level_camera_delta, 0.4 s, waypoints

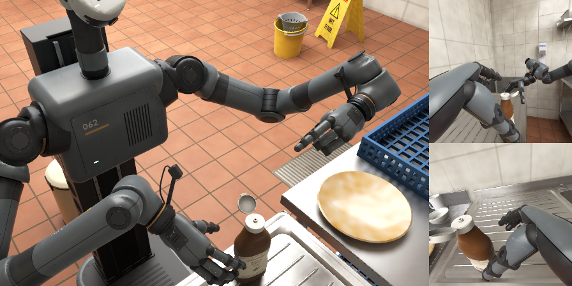R 26 698 459, 66 69 30, 41 0 -91, 90, tips 17 -7 124, 28 99 125, 6 100 125, -17 99 121. L 200 567 630, -73 67 -16, 25 48 84, 71, tips 17 13 122, 29 -105 124, 6 -44 75, -13 -40 67. Camera 840, 0 67 75, 100 -1 0

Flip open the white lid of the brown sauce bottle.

R452473479500500500501t500501500i500500500m500500500r500501500 L500500500t500500500i500500500m500500500r500501500
